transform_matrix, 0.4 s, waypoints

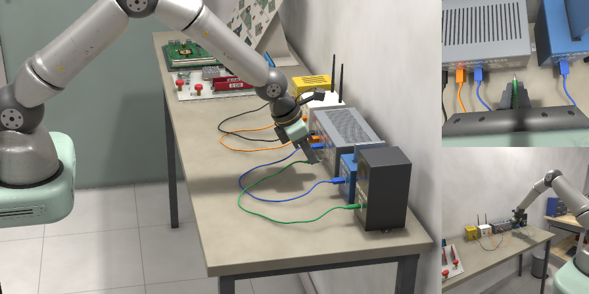R 710 -44 54, 46 0 -89, 1 -100 0, 9. Base. Camera 269 -1555 893, 13 88 -46, 99 -15 -2
matrix: 0.886 0.006 0.463 0.710 0.004 -1.000 0.005 -0.044 0.463 -0.002 -0.886 0.054; gripper: 0.009
base: 0.000 0.000 0.000

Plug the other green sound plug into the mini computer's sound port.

matrix: 0.882 -0.002 0.470 0.720 -0.001 -1.000 -0.002 -0.045 0.470 0.001 -0.882 0.054; gripper: 0.000
